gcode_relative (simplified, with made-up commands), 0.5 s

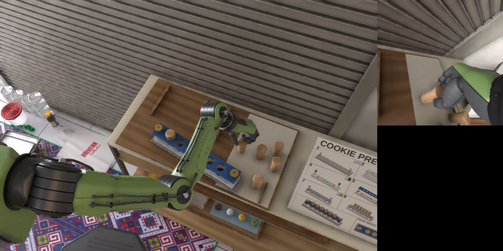R 500 -552 97, -18 -9 -98, 46 -89 0, 28, tips 15 25 124, 24 68 125, 6 68 125, -10 40 61. Base. Camera -133 -541 1210, 50 15 -85, 22 -97 -4

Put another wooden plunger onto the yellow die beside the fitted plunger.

G91 G1 X3.6 Y102.2 Z38.5 A0.5 B1.0 C15.5 S13.7
M100 (ring) 0.0 1.1 -2.8
